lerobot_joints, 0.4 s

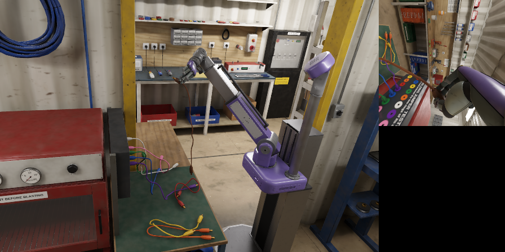R joints 39 133 197 72 -104 -110, 580 -170 674, 81 13 -57, -8 99 12, 14, tips 15 32 122, 24 62 123, 6 61 123, -8 29 64, -17 31 57. Torso joints 703. Base. Camera 988 1286 1157, -28 -85 -45, -96 28 8
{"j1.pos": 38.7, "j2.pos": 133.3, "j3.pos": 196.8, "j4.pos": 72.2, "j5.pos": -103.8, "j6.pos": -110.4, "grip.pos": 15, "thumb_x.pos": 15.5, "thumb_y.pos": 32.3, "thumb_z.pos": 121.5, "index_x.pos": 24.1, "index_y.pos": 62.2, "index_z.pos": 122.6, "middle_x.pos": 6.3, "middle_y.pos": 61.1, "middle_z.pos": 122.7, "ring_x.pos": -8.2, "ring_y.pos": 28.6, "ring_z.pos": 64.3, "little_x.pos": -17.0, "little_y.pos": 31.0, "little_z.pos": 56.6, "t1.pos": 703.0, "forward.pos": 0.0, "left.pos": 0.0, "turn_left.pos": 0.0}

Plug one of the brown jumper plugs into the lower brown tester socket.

{"j1.pos": 38.8, "j2.pos": 133.1, "j3.pos": 197.6, "j4.pos": 72.4, "j5.pos": -104.1, "j6.pos": -110.4, "grip.pos": 0, "thumb_x.pos": 17.2, "thumb_y.pos": 60.3, "thumb_z.pos": 108.5, "index_x.pos": 21.1, "index_y.pos": 47.2, "index_z.pos": 118.6, "middle_x.pos": 5.3, "middle_y.pos": 46.9, "middle_z.pos": 116.3, "ring_x.pos": -8.6, "ring_y.pos": 29.0, "ring_z.pos": 62.8, "little_x.pos": -15.9, "little_y.pos": 30.2, "little_z.pos": 57.5, "t1.pos": 703.1, "forward.pos": 0.0, "left.pos": 0.1, "turn_left.pos": 0.0}
